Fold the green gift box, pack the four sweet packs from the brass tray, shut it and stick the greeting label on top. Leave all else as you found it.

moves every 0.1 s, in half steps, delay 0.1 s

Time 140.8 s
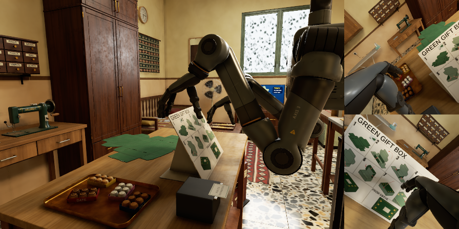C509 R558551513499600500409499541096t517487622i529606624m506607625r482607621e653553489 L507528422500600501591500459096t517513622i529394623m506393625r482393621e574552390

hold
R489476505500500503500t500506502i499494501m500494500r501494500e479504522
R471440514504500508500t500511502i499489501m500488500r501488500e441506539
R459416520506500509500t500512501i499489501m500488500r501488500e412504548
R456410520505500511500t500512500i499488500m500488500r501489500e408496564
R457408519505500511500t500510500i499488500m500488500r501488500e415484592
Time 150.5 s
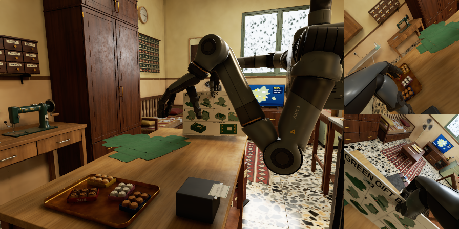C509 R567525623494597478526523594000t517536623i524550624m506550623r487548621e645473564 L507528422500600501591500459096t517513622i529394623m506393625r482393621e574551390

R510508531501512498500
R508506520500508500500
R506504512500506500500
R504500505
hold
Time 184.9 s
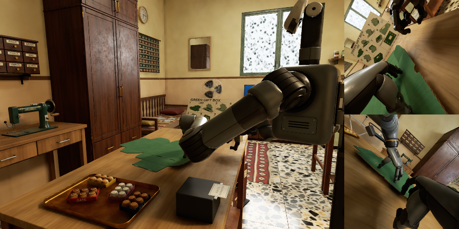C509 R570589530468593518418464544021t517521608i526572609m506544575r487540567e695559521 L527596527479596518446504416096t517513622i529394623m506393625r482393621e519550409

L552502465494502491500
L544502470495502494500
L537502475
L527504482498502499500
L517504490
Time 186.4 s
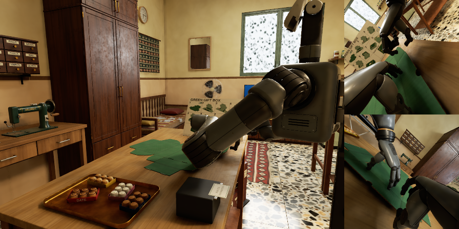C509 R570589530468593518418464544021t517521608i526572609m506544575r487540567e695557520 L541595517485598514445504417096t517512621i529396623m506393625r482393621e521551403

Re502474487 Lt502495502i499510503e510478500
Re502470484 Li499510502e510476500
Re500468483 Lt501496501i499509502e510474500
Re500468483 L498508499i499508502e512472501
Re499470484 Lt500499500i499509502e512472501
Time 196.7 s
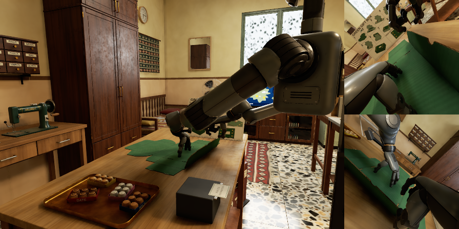C509 R555575543479597508409478536021t517521608i526572609m506544575r487540566e676525547 L515596533496600504455502411096t520508622i529393623m506394625r482393621e523528426

R454484585499474492500e453430552 L549494469499502502500t497503500m500501500
R452496591497474493500 L557502465500502503500t497504500m500498499
R453500594497474493500 L560504464t498503500
R454502592497476493500 L555504468m500498499
R454500595497476493500 L539502476
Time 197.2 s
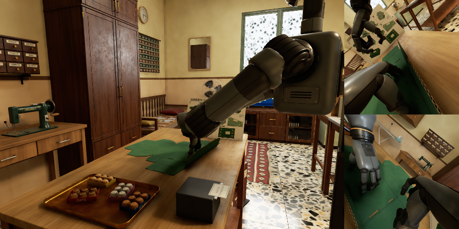C509 R543572566485599502402485512021t517521608i526572609m506544575r487540566e663507560 L529595524494600504455501411096t518512622i529393623m506394625r482393621e523532415

R455502591499476492500e418470515 L526502484501502498500
R455510584499476494500e417502503 L516502484500506500500
R464528565498478496500 L512500484500510500500
R479548539500486497500 L513500482500512500500
R494562515500492497500 L513502482500512500500i500501500
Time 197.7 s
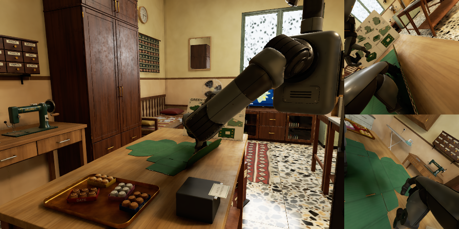C509 R531576588490599498401490492021t517521608i526572609m506544575r487540566e642502562 L535595519494600505450501413096t517512622i529393623m506393625r482393621e524533409

R501562506501496498500 L513500482498510499500
R502554501 L500500493498508499500
R500532500 L466500520498500499500
R500514500500498500500 L437498544498492499500
L427496554498488499500
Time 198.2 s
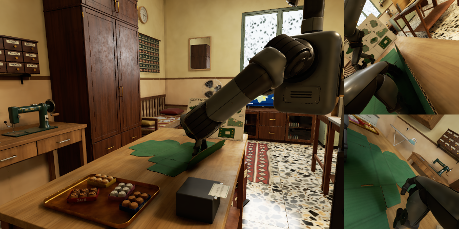C509 R531589589491600498401491489021t517521608i526572609m506544575r487540566e634511559 L530595521495600504447501415096t517512622i529394623m506393625r482393621e522530413

L432500550498490499500
L443504543500490500500
L459512530
R498500499 L478520514500496500500
L492526501
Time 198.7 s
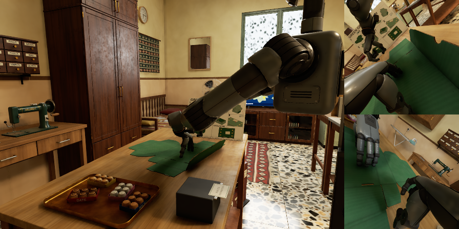C509 R531589588491600498401491489021t517521608i526572609m506544575r487540566e634511559 L518596531496600504453501412096t517512622i529394623m506392624r482393621e523528424

L495528497
hold
R499506504 L497526498m500501502
hold
Lm500500502
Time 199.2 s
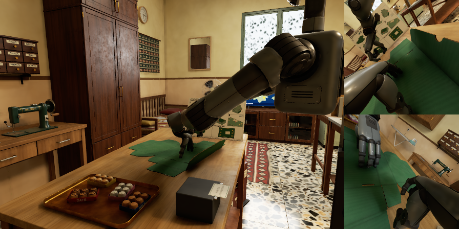C509 R532589588491600498401491489021t517521608i526572609m506544575r487540566e634511559 L518597531496600506453503412096t517514622i529394623m506393624r482393621e523528425

hold
Lt499499500
hold
R495506504 Lm500499502
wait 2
R497504505 Lt500498501
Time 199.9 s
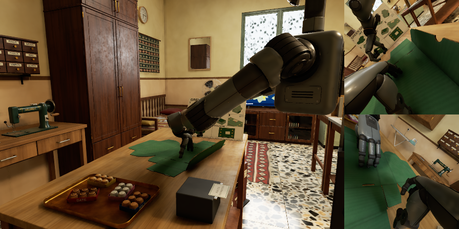C509 R532589588491600498401491489021t517521608i526572609m506544575r487540566e634511558 L518597531496600506453504412096t517514621i529394623m506393624r482393621e523529424

hold
Lt500498500
Lt500498500
R488514506500498500500
R477530508500494500500 Lt500496501
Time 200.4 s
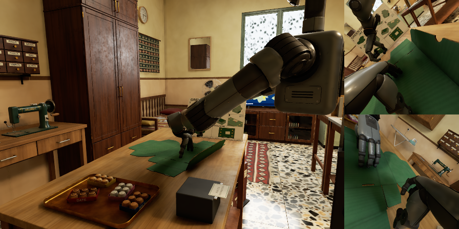C509 R532589588491600498401491489021t517521608i526572609m506544575r487540566e634511558 L518596531496600506453504412096t517514621i529394623m506393625r482393621e523529424

R469540510500492500500 Lm500499501
R467540511500492500500 Lt500495501
R475540507500494500500 Lt500494501m500499501
R486538502
R493530500
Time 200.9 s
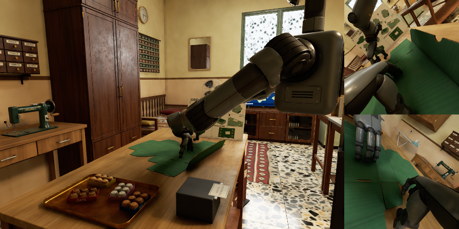C509 R526597589491600498402491483021t517521608i526572609m506544575r487540566e620516551 L517596531496600506453503412096t517512622i529394623m506392625r482393621e523529424

R491516499 Lt500496500
R489514495
R487514491 Lm500501501
R487510491i500501500 Lm500501501
R492502494t501499501 L496528499
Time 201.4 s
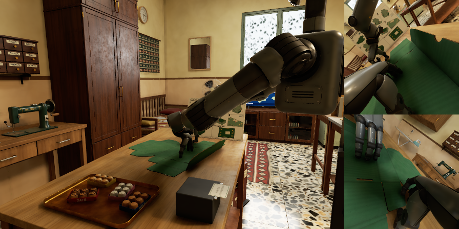C509 R524599588491600498402491483020t517521607i526572609m506544575r487540566e617517549 L517596531496600505453503412096t517511621i529394623m506392625r482393621e523528424

R493492495
R492486497 L497528498
R491482496t503501499e511484515 Lt500497501
R489480492 Lm500502502
R488480489t504501499
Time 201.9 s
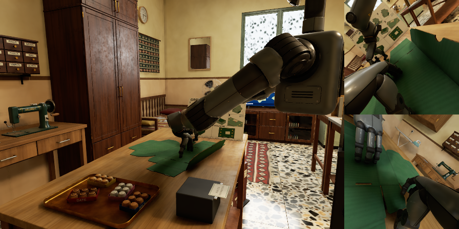C509 R524596587491600499402491483023t515519609i526573609m506544575r487540566e620516552 L517596531496600505453503412096t517511621i529394623m506392624r482393621e523528424

R488480486498500499500t504502499
R484480484
R482482480 Lm500501501
R490496490t505503499
R501514506
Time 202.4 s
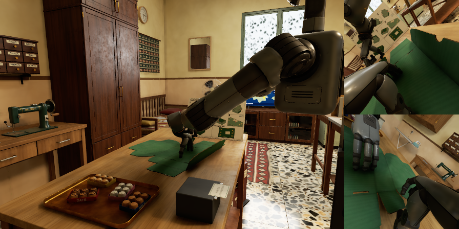C509 R522589585491600499402491482023t516519608i526573609m506544575r487540566e623512555 L517596531496600506453503412096t517511621i529394623m506393625r482393621e523528424

R509528519497500505500t505503499
R512530521496500512500t504503499
R511532520496502517500
R507534517496502519500t501502500 L497528498
R504528512497500515500t498499501
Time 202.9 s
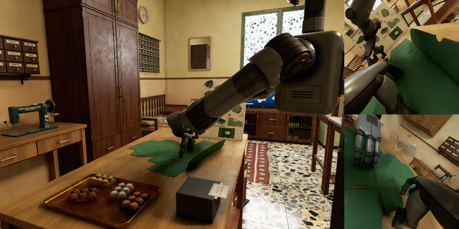C509 R524594588484599497403484482020t521522607i526573609m506544575r487540566e624516553 L517596531496600505453503412096t517510622i529394623m506392624r482393621e523528424

R500520507499500509500t497498501
R498510503t497498501 Lm500503501
hold
hold
Lm500503502
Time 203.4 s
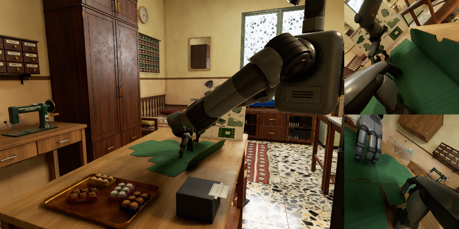C509 R525597589476597496405476483021t518520608i526573609m506544575r487540566e624520551 L517596531496600505453502412096t517511622i529394623m506392624r482393621e523528425

hold
R493506500
R487508491
R483508483 Lm500503502
R482506480
R483498483498498499500
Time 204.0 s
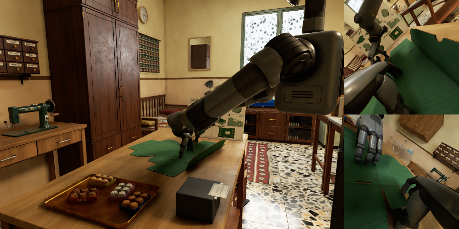C509 R524597587476597496404476483021t518520608i526573609m506544575r487540566e624520551 L517596531496600505453503412096t517511621i529394623m506393624r482393621e523528425

R486486488500494497500 Lm500503502
R485474487501492496500 Lt499497500
R482468480500488493500e497472515
R475466473501486491500 Lt499497501
R469468464503484490500
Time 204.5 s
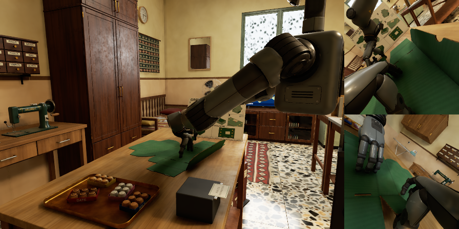C509 R520592581479598495405479477022t517520608i526573609m506544575r487540566e624517553 L517596531496600505453503412096t517511621i529394623m506393625r482393621e523529425

R465476456501482491500t500501499 L496528495
R462488451500484493500
R462502451501486496500
R462514453500488500500
R466526458498492506500m500499499
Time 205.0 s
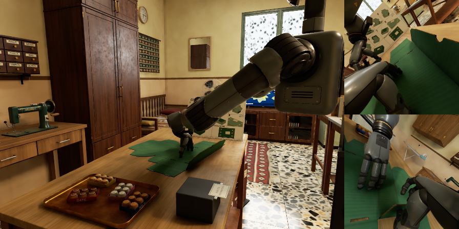C509 R513586569487599495408486463023t516519608i526573609m506545576r487540566e617513552 L517596531496600506453503412096t517511622i529394623m506393625r482393621e523529424

R473540466501494516500
R482544477503496517500t502503499m500499499
R488538489502498511500 Lt500497500
R492534497
R494528501t501500500 Lm500502501
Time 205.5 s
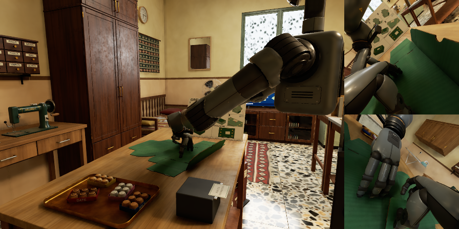C509 R507593560477597496413478457020t518521607i526573609m506544575r487540566e614519547 L517596531496600506453503412096t517511622i529394623m506393625r482393621e523529424

R498520503498502499500 L497528498
hold
R500500507t500499501e504492508 Lm500503502
R504480512t499498501e515484520
R510462524t499498501e526480529
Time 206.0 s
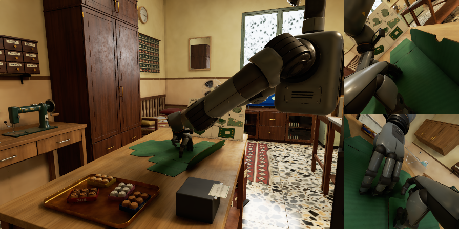C509 R507596560477597495412478458020t518522607i526573609m506544575r487540566e613520546 L517596531496600505453503412096t517511621i529394623m506392624r482393621e523529425

R519454536t499498501e534478532
R525458545e534478529 Lm500504501
R529472552
R525486547
R515498528 Lt500497501
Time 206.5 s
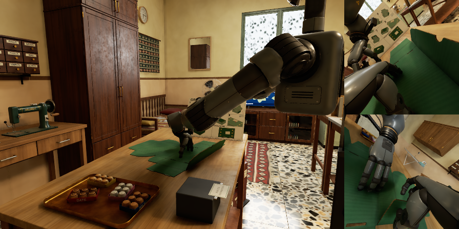C509 R513584569477597496412477458022t517520608i526573609m506544575r487540566e621515553 L517596531496600505453503412096t517511621i529394623m506393624r482393621e523529425

Rt500500499
Lm500503502
R493506503 L496528495
hold
hold
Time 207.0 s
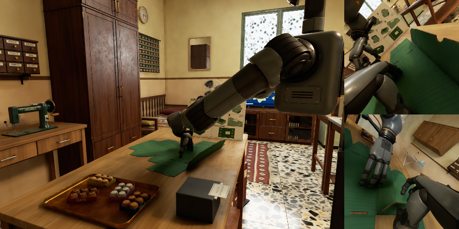C509 R515584572477597495412477458022t517520607i526573609m506544575r487540566e622515554 L517596531496600505453503412096t517511621i529394623m506393624r482393621e523529425

R503462502500510497500t500498500i500502500 L504502488m500503502
R515426496499522492500t500492503i501508503 L513480478494496501500
R552436483499528492500t500489509i501510508e590434547 L538476456494492501500t500501500e486500441
R587472464499530492500 L559486434496490499500t500504500m500499499e492508425
R604494454497532490500i500505506 L557508437498492499500m500497499
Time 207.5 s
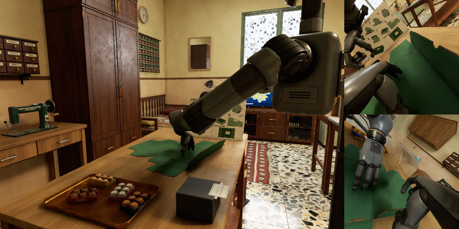C509 R519573572481598498407481470032t517513611i527580613m506544575r487540566e634506561 L520594527496600503456500410096t517509622i529394623m506396626r482393621e521529418

R602500453496530492500t500497503 L540522457498494499500m500497499
R597502456496530492500 L518534481
R598504459496530492500 L503536495
R597500461496530492500 L501532496
R597502463497530490500 L501530496
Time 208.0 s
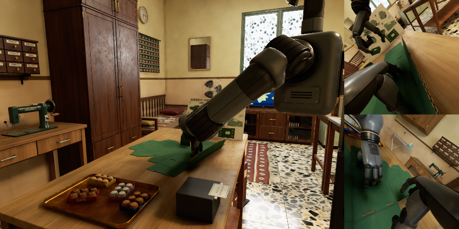C509 R547572560488599500401488497041t517507618i527585619m506544575r487540566e662499562 L529596518497600504460502408096t517513622i529394623m506395624r482393621e523532407

R596504465497532490500 Lm500498501
R596504465497532490500
R595504467497530490500 Lm500497501
R588510469497528490500 Lm500496501
R561536480499522492500
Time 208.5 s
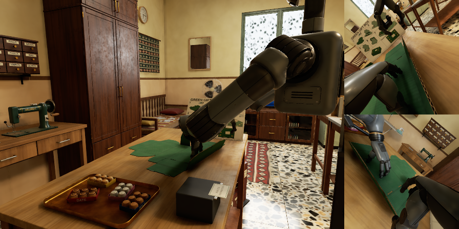C509 R574572549495600500403495526041t517507618i527585619m506544575r487540566e684493555 L530597517497600505460503408096t517513622i529394623m506395624r482393621e523533407

R529560491499514494500
R508574499498508496500 Lt501500500m500496501
R498570506498506499500 Lm500495502
R491542516503504507500
R483512524507502515500i500501500
